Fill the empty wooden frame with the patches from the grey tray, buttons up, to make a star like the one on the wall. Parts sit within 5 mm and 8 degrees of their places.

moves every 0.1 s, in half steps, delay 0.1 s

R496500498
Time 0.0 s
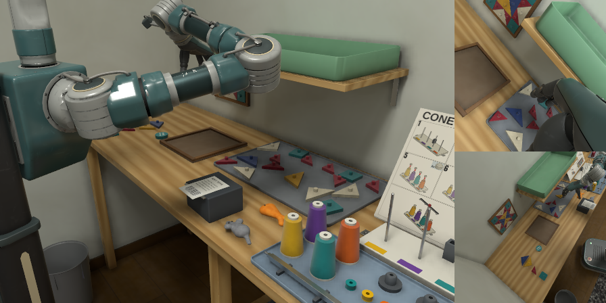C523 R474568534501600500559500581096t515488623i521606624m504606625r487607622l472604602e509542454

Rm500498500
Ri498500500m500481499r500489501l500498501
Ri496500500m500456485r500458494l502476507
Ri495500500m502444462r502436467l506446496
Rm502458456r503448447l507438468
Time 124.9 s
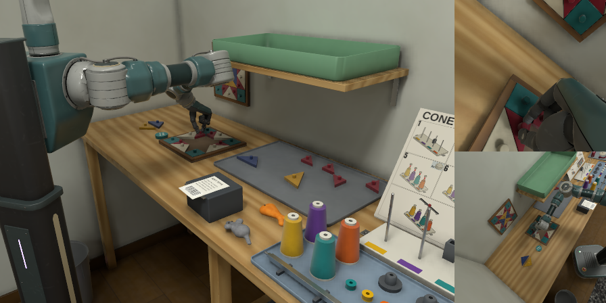C523 R469638620499600500582501558001t515535624i516557626m507545564r490542556l478541551e486559536

Ri500501500
Rt500498500i500501500
Rt500498500i500502500
Rt500497500i499503500
Rt500494500i499508499m500500502r500500503l500500502
Rt500496500m500497504r500499504l500499503
Rt500498500m500499507r500497505l501498506
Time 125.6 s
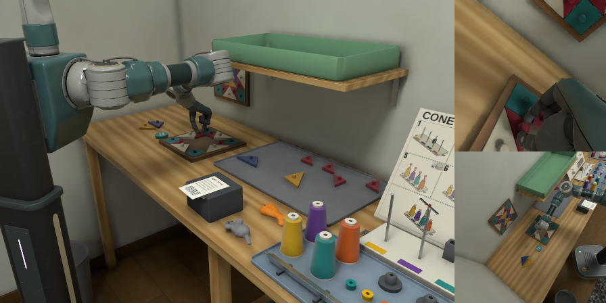C523 R469639620499600500582501558008t515530625i516561626m507545564r490542557l478541551e486559536

Rm500500504r500499506l500499504
R498490496m500500503l500500502
R502474494i500499500m500500502r500501503l500500502
R519458483500502498500r500500502e519482481
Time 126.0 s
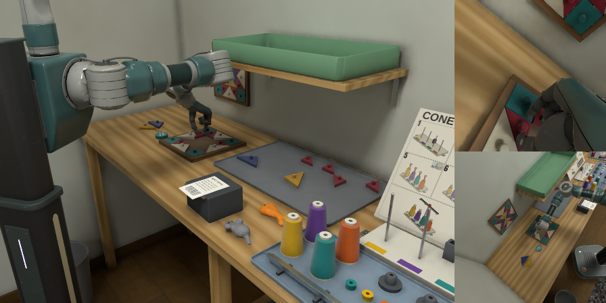C523 R469638620499600500582501558013t515527625i515567625m507544569r490540563l478540556e487559536

R545452463500506498500m500500502
R574462441500512500500m500500502l501500502
R595482425500514500500m500500502r500500501e554492420
R605500420500516500500m499500502e548498420
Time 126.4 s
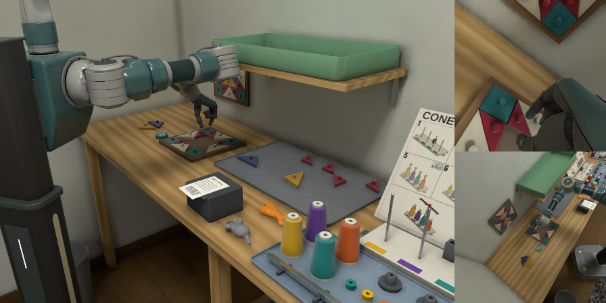C523 R477630614500600500584500554012t515527625i515566625m507543572r490540565l478539558e493555528

R606510418500516498500m499501502e544508417
R604512418500516500500e538510417
R606506416500516500500
R608502418500516500500
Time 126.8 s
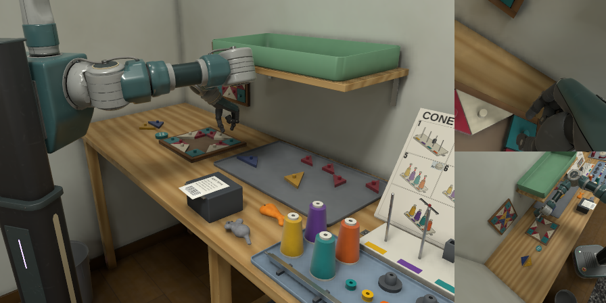C523 R499631597500600500589500545012t515527625i515566625m506543574r490541566l479539559e502554510

R608500416498516498500
R608500416498516498500
R606500418500516500500e509504433
R606500418500516500500
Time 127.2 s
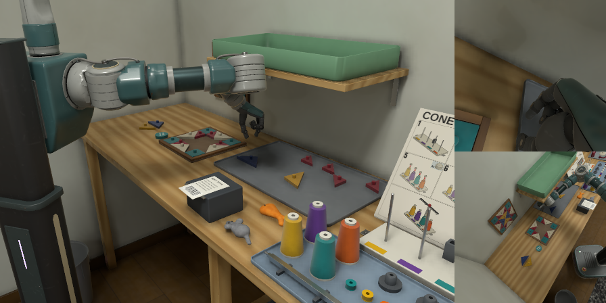C523 R521631581500600500594500535012t515527625i515566625m506544574r490541566l479539559e507556491

R606498418500516500500
R606500416500516498500
R602500418500516498500
R593500425500514500500
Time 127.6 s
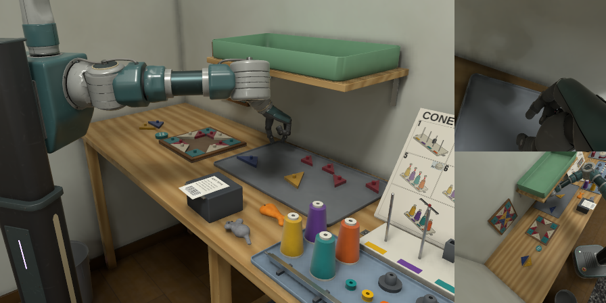C523 R543631565500600500597500524012t515527625i515566625m506544574r490541566l479539559e508557477

R578500436500512500500
R559502452500510500500
R540504467500508498500
R521504480
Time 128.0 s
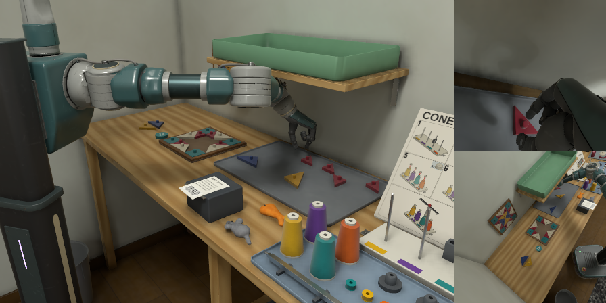C523 R560631552499600500599501515012t515527625i515566625m506544574r490541566l479539559e508558469

R505502490
hold
R496500498
hold
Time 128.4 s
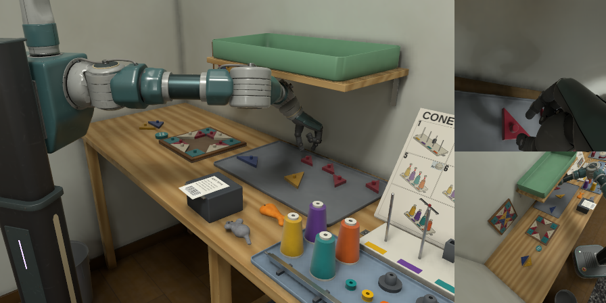C523 R563632550500600500599500514012t515527625i515566625m506544574r490541566l479539559e507558469

R496502498
R498514500
R502526500
R502532500e505502540
R500530498e505500536
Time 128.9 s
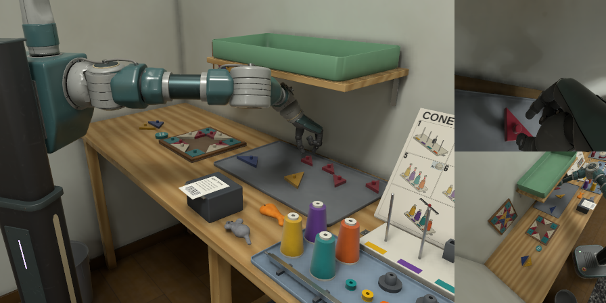C523 R564635550500600500599500514012t515527625i515566625m506544574r490541566l479539559e508559470

R496520498
R494514498
hold
hold
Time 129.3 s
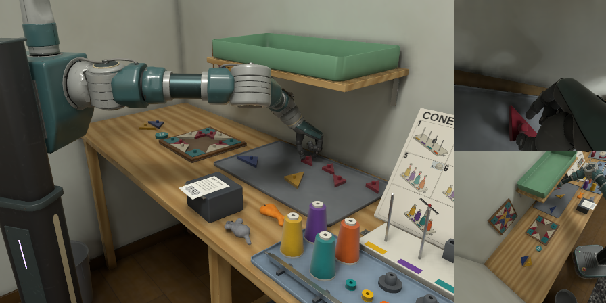C523 R564639550500600500599500514012t515527625i515566625m506544574r490541566l479539559e508558472

R496500496
hold
hold
R494500502
R494500506
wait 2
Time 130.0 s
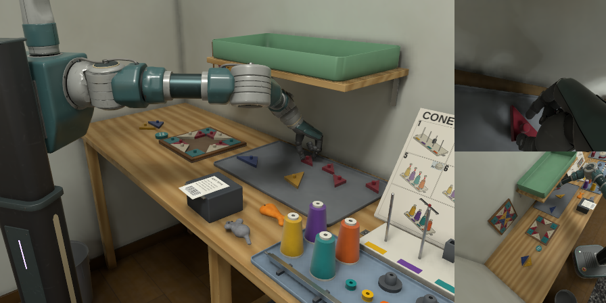C523 R564640551500600500599500514012t515527625i515566625m506544574r490541566l479539559e508559473

hold
Rt500504500i500498500
Rt500506500i500495500
hold
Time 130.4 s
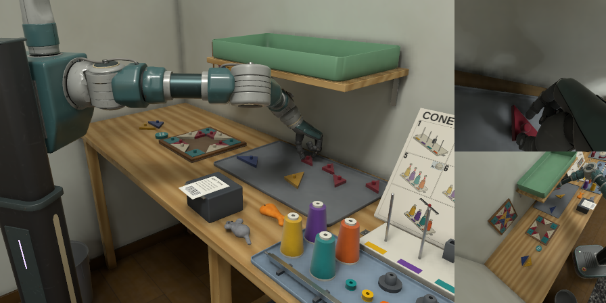C523 R564640551500600500599500514010t515529625i516565625m506544574r490541566l479539559e508559473

Rt500505500i500495500
Rt500503499i500497499
Rt501507498i501493498m500500497r500500498l500500498
R494498498t501507497r500500497
R492482499t501507498i501493498m500500497l500500497
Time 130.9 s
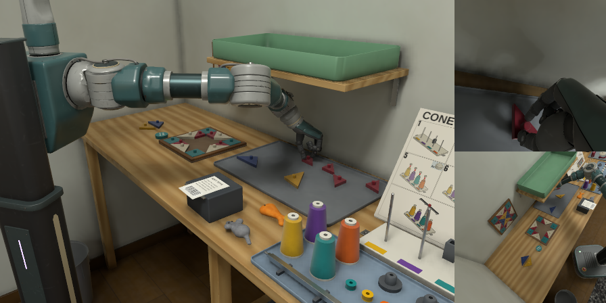C523 R564639551500600500599500514004t515533624i516561625m506544574r490541566l479539559e508558473

R486466503500496500500m500500497r500500497
R465456513500486500500t500502500i500498500m500500497r500500497l500500498
R436460527500476500500m500500497l500501498
R409474543500466500500r500501498
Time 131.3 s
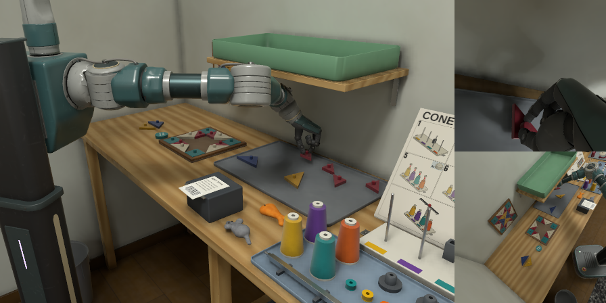C523 R562634552500600500598500517001t515535624i516559625m506544570r490540562l479540556e508558471

R390490554500458500500t500504499i500497499
R380500559498452500500
R378500559498452500500e504496530
R380500557500452500500
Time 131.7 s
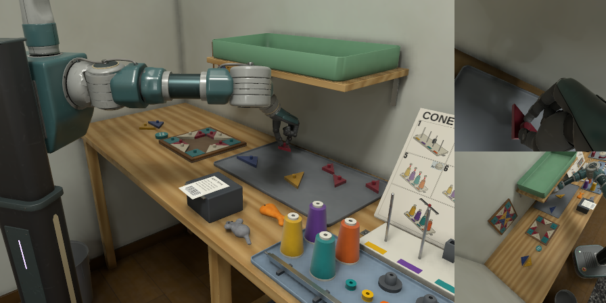C523 R542631563501600500590499543002t515535624i516559625m506544568r490541560l479541555e508558470

R380500557500452500500
R380502557500452502500
R380498559500452502500
R380498559500452500500
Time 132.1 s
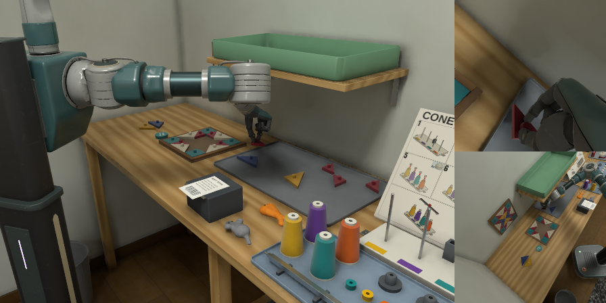C523 R519631574500600500571500570002t515535624i516559625m506544568r490541560l479541555e508557476

R380496559500452500500
R380494557500452500500
R380494557500452500500
R380494557500454500500
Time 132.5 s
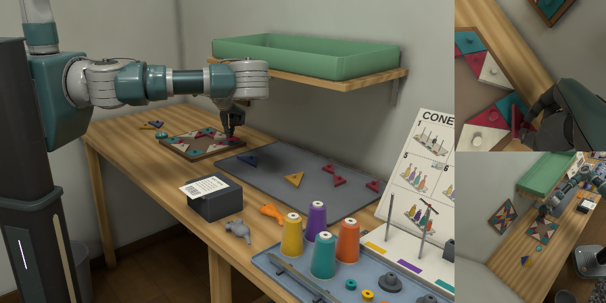C523 R495630587500600500544500590002t515535624i516559625m506544568r490541560l479541555e508558487

R380492559500454500500
R384496557500454500500
R389502552502456502500
R405508543500462502500
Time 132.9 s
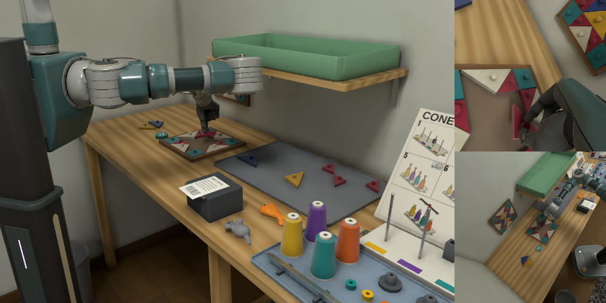C523 R472629599501600500513500599001t515535624i516559625m506544568r490541560l479541555e505558502

R422512534500470500500
R444510524500478500500
R461508515502486500500
R478502508
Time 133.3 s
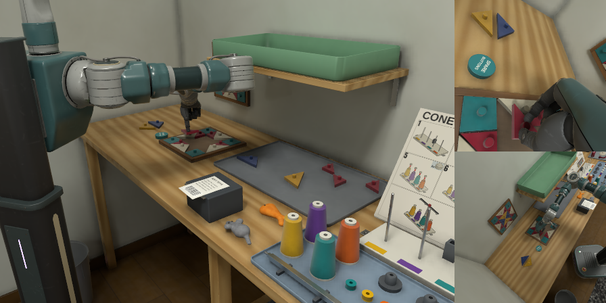C523 R456631606500600500490500600001t515535624i516559625m506544568r490541560l479541555e501559514

R490502501500498500500
hold
hold
hold
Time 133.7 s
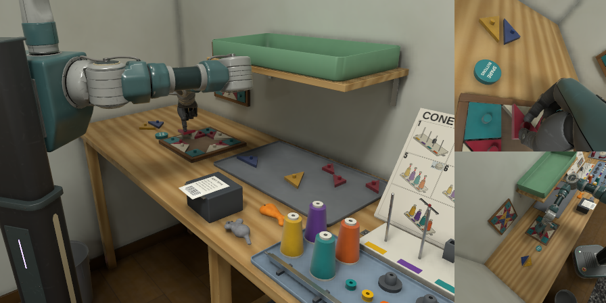C523 R454631608500600500487500599001t515535624i516559625m506544568r490541560l479541555e500560515

R494512496500494502500
R494522494500488502500
R496530494500490502500
R496526496
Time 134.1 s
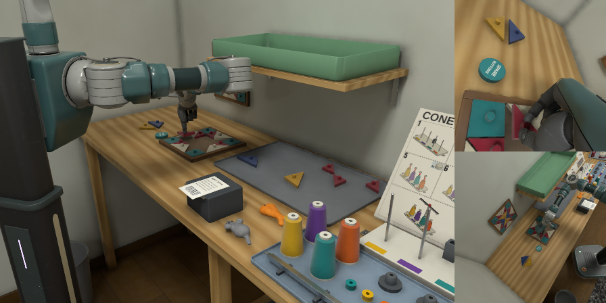C523 R454634607499600500482500598001t515535624i516559625m506544568r490541560l479541555e500561515

R496522496500498500500
R494516498
R488510501
R482504503
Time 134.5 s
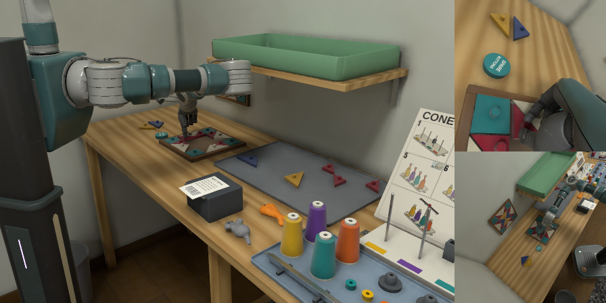C523 R453638607499600500481500598001t515535624i516559625m506544568r490541560l479541555e500563515

R486504503
R492506501
hold
R496504496
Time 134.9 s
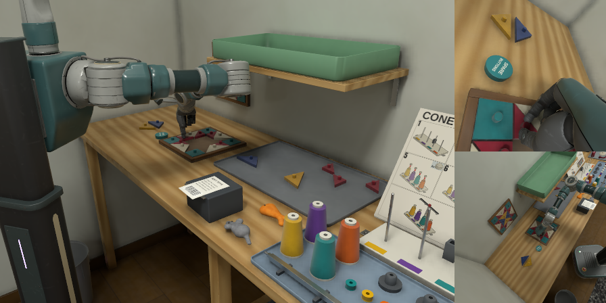C523 R452639608499600500481500598001t515535624i516559625m506544568r490541560l479541555e499563517

hold
hold
hold
Rt500502500i500498500
Rt500499500i500499500
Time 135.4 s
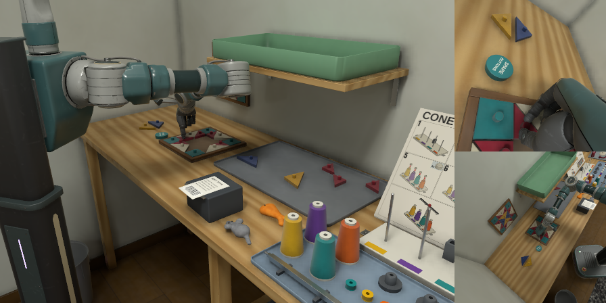C523 R452639608499600500481500598002t515535624i516559625m506544568r490541560l479541555e499564517

Ri500501500
Rt500498500i500502500
Rt500498500i500503500
Rt500497500i499504500
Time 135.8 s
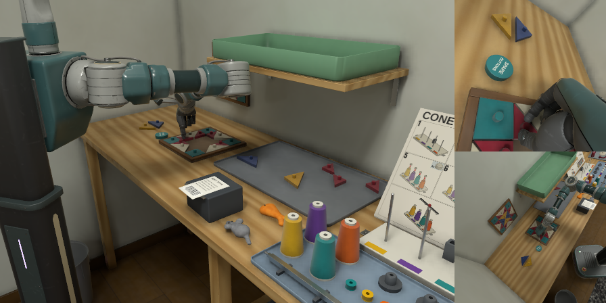C523 R452639608499600500481500598004t515533624i516560625m506544568r490541560l479541555e499564517

Rt500496500i499504500m500500502r500500502l500500502
Ri499504500m500499503r500499503l500499503
Rt501497500m500499504r500498503l500498503
Rm500499503r500499503l501499503
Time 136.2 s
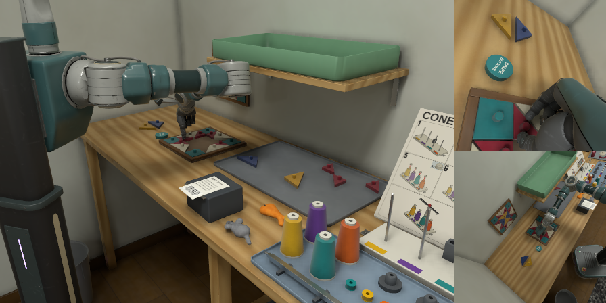C523 R452639608499600500481500598010t514529624i515565625m506544571r491541563l478540557e499564517

R498490496m500500502l500500502
R502472494500502498500m500500502
R521456482500510498500r500500501l500500501
R548450466500522498500
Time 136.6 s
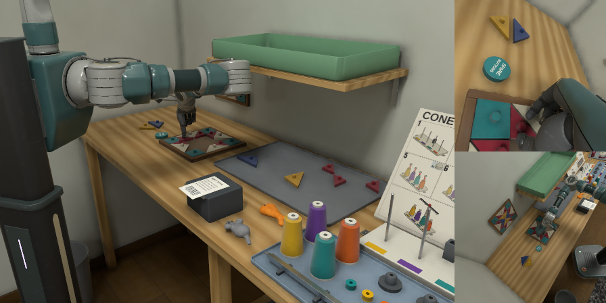C523 R452637608499600500481500598011t515528624i515566625m506543573r491540565l478539559e499563516

R578460448500534500500e529482430
R600480435500542500500e530486416
R611496430498546500500
R615502428498548500500
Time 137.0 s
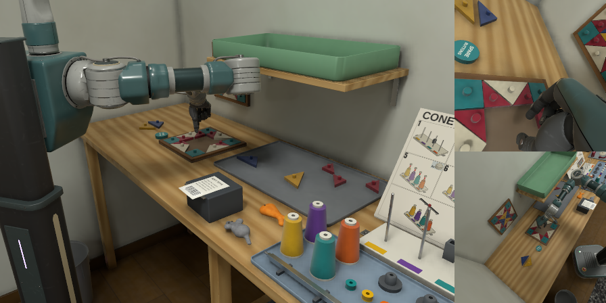C523 R467629599499600501502499600011t515528624i515566625m506543574r491540565l479539560e505559503

R615504428500548498500
R615508428500548498500
R615508430500548500500
R615508430498548500500e501498436
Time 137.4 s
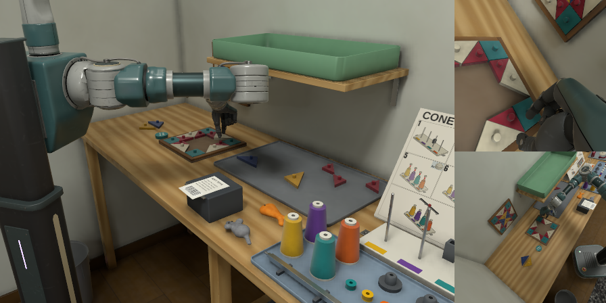C523 R493630583500600501539499592011t515528624i515566625m506543574r491540565l479539560e508560484

R615506428498548500500e500494444
R615504430500548498500
R615504430500550500500
R615502428500550500500
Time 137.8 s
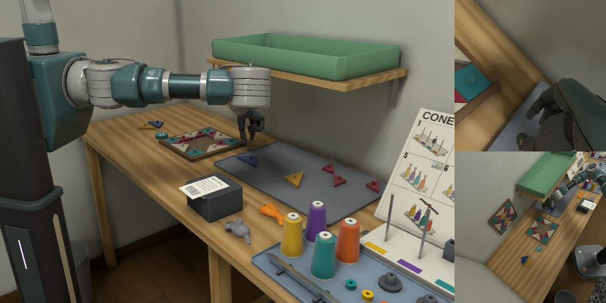C523 R517631569500600501567500574011t515528624i515566625m506543574r491540565l479539560e508559470

R615500428500548500500
R613500428500548498500
R613500430500548500500
R615500430500548500500
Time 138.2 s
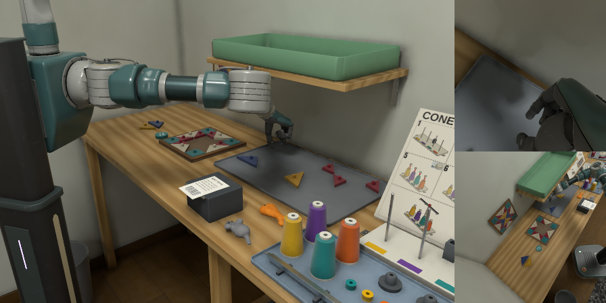C523 R541631555500600500588500547011t515528624i515566625m506543574r491540565l479539560e506559462

R613500430500548500500
R611500430498548498500
R600500437498544498500
R584500446500536500500
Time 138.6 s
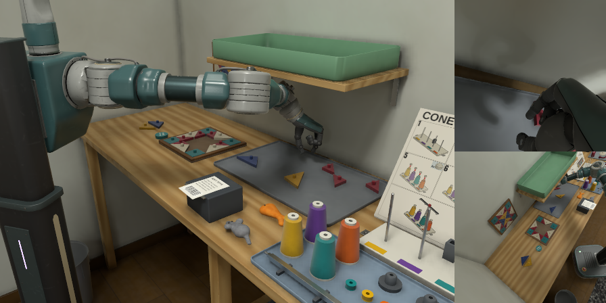C523 R565631541500600500599500516011t515528624i515566625m506543574r491540565l479539560e506559460

R563502459500528500500
R544504471500520498500
R523504482500512498500
R507502489
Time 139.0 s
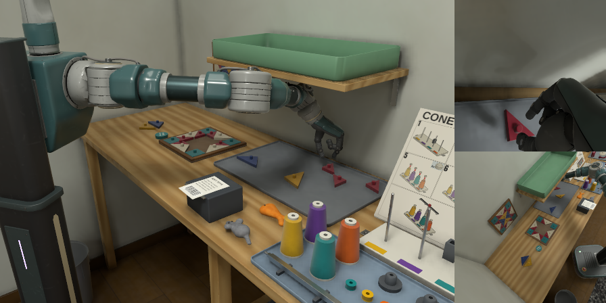C523 R577632534499600500600501498011t515528624i515566625m506543574r491540565l479539560e507559463

hold
hold
hold
R494512498
R496524496
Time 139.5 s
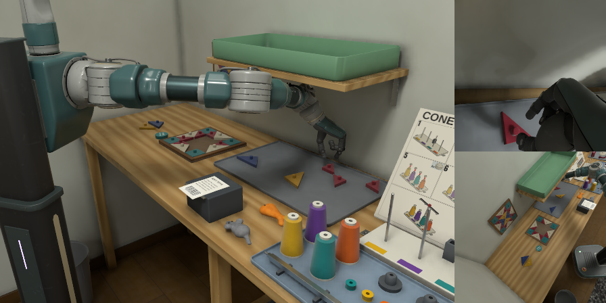C523 R578632533500600500600500496011t515528624i515566625m506543574r491540565l479539560e507559464

R496532494e506504534
R496530496
R494520498
R494516496
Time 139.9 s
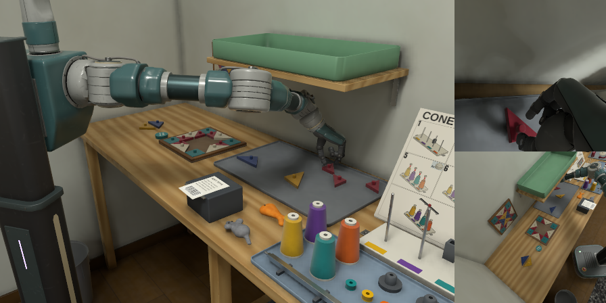C523 R578637533500600500600500496011t515528624i515566625m506543574r491540565l479539560e507559465

hold
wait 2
Rt499502500i500497500
Rt500505500i501495500
Ri501495500
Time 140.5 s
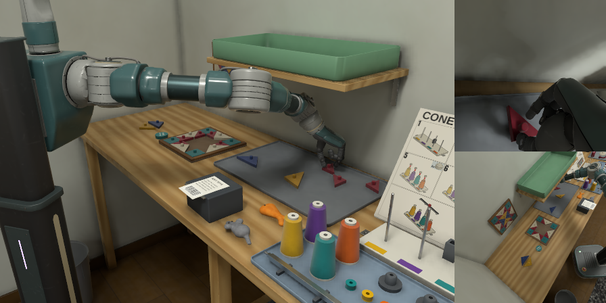C523 R578639532500600500600500496011t515528624i515566625m506543574r491540565l479539560e507560466

Rt500504500i500495500
Rt500504500i500495500
Rt500504500i501495500
Rt500504500i500499500
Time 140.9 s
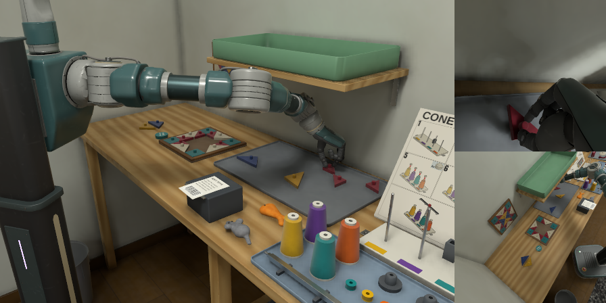C523 R578639532500600500600500496003t515533624i516560626m506543574r491540565l479539560e507560466

Rt500502499i501496499
Rt500506498i501492497m500500498r499501498l500500498
Rt501507497i502490496m500500497r500500497l501500497
R494498498t501509497i501490497m500500497
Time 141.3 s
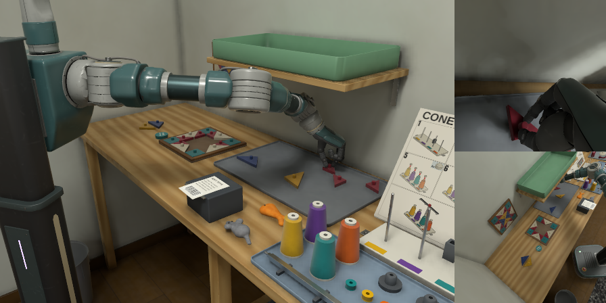C523 R578639532500600500600500496001t515534624i516558626m506543574r490540565l479539559e507560466

R492482501i501492497m500500497r500500497l501501497
R486464505500496500500i501492498m500500497r500500497
R465456521500484500500m500500497l500500498
R441462540500470500500m500500497r500500497l500500498
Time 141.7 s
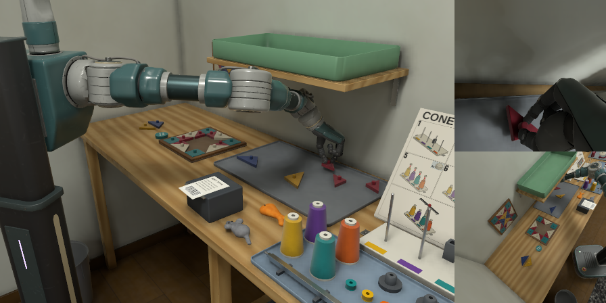C523 R577635533500600500600500498001t515535624i516557625m506543569r490540561l479540555e507559465

R414476562498458500500
R399490575500450500500m500500497r500501497l500501498
R391500580500446500500
R389502580500446500500m500500497l500501498
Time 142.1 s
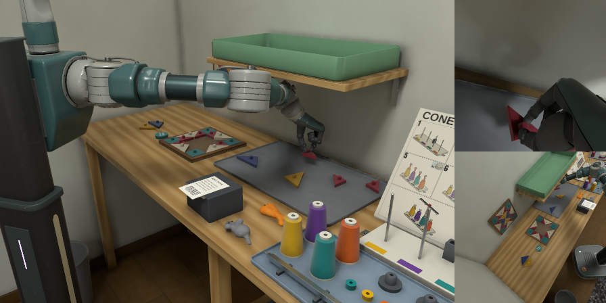C523 R561631546500600500596500528001t515535624i516557626m506544566r491541558l479540553e506558462

R389500580500446500500r499501499
R390500582500446500500
R391500580500446500500m500501498r499501499l500501499
R392500582500446500500
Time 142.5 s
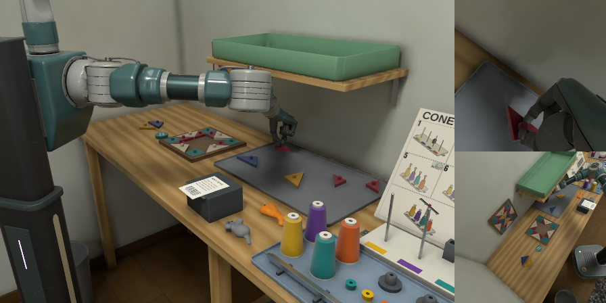C523 R539631563501600500579500561001t515535624i516557626m506544564r490541557l478541551e507559465

R391500580500446500500
R389500580500446502500
R389498580500444502500e503494576
R391498580500446500500e500490584
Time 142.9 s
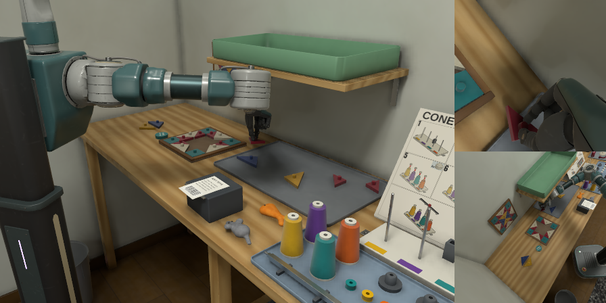C523 R518631580500600500551500586001t515535624i516557626m506545563r490542556l478542551e508561474

R395496578502448498500e496492585
R399502571500450500500
R412500562500456502500
R426500551500464502500
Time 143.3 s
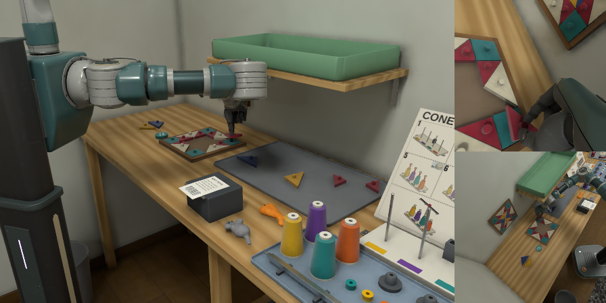C523 R500631594501600500521500598001t515535624i516557626m506545563r490542556l478542551e508559489

R444502536502474500500
R462504523500484500500
R478504508500492500500
hold
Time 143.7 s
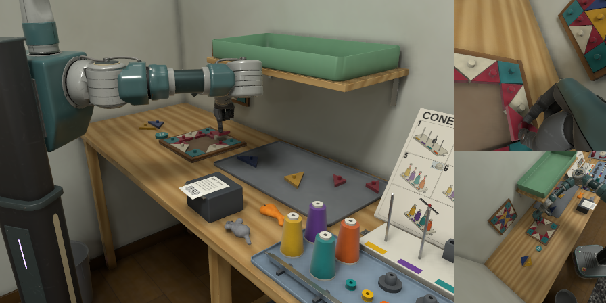C523 R489631602500600500501500600001t515535624i516557626m506545563r490542556l478542551e506560499

R496500496
hold
hold
R498510496500508500500
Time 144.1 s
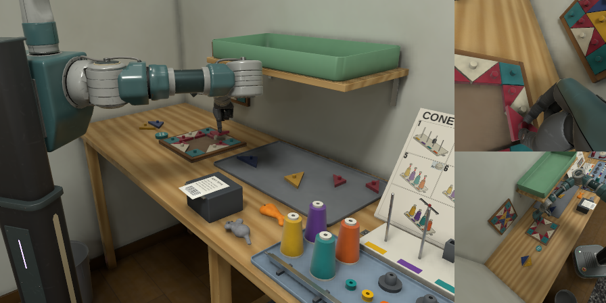C523 R488631603500600500500500600001t515535624i516557626m506545563r490542556l478542551e506560499

R498520496498514498500
R496528494498512498500
R494526496
R496522496
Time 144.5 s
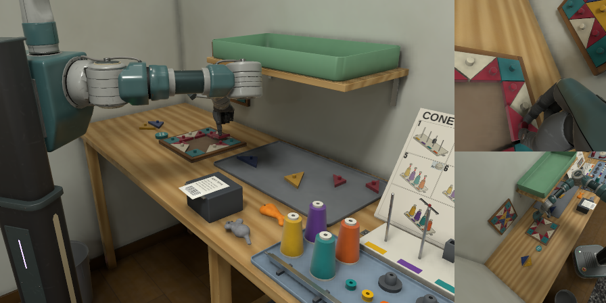C523 R489635602501600499507501600001t515535624i516557626m506545563r490542556l478542551e505561500

R498516498
R506508500
R514504499t502509498r500501500
R512504499
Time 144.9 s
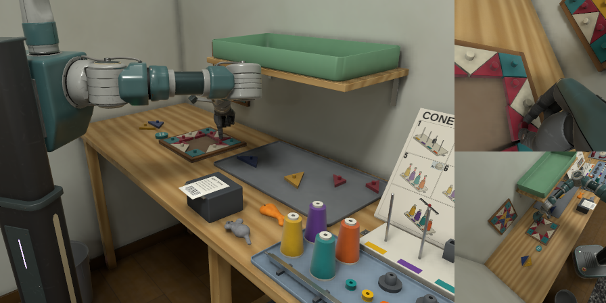C523 R490638603501600499507501600001t515535624i516557626m506545563r490542556l478542551e505562501

R502506498
hold
hold
hold
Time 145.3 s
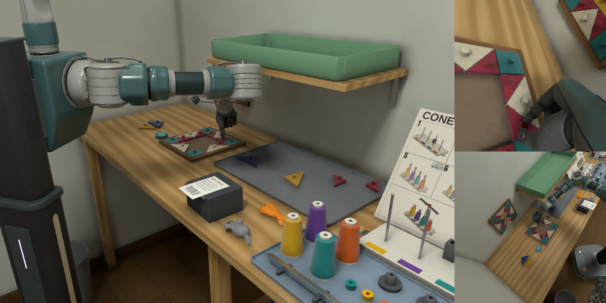C523 R491639603501600499507501600001t516535624i516557626m506545563r490543556l478542551e505562500

hold
Rt502506498i501493498
Rt500502499i500498499
Rt500499500i500501500
Rt500499500
Rt500498500i500502500
Rt500498500i499502500
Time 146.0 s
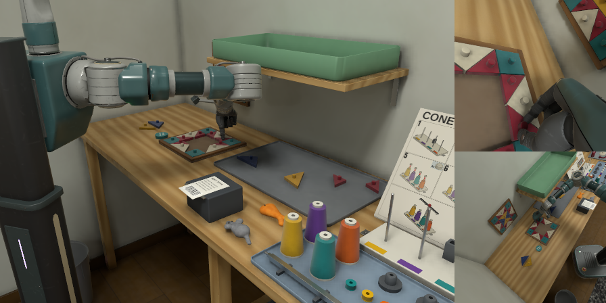C523 R491639603501600499507501600003t515534624i516558626m506545563r490543556l478542551e505562500

Rt500495500i499507500m500500502r500499501l500499501
Rr500497503
Rm500499507r500498506l501498505
Rm500499504r500499504l501499503
